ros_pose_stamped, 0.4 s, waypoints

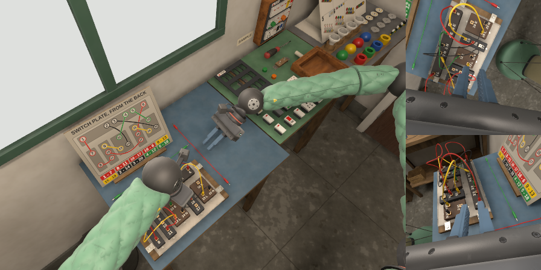R 731 -96 172, 8 81 -58, 100 -9 0, 17. L 637 108 242, 3 -18 -98, -98 -19 0, 17. Base. Camera 394 245 1028, 38 -35 -86, -66 -75 2
right_pose: {position: {x: 0.7315, y: -0.0964, z: 0.1721}, orientation: {x: -0.656, y: -0.598, z: -0.340, w: 0.309}}
right_gripper: {position: 0.0171}
left_pose: {position: {x: 0.6366, y: 0.1079, z: 0.2418}, orientation: {x: 0.767, y: -0.635, z: 0.071, w: 0.059}}
left_gripper: {position: 0.0171}
base: {forward: 0.0000, left: 0.0000, turn_left: 0.000}

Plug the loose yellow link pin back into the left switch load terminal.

right_pose: {position: {x: 0.7213, y: -0.0928, z: 0.1741}, orientation: {x: -0.653, y: -0.578, z: -0.368, w: 0.323}}
left_pose: {position: {x: 0.6568, y: 0.1235, z: 0.2518}, orientation: {x: 0.571, y: -0.820, z: 0.015, w: 0.016}}
base: {forward: 0.0002, left: 0.0001, turn_left: 0.000}
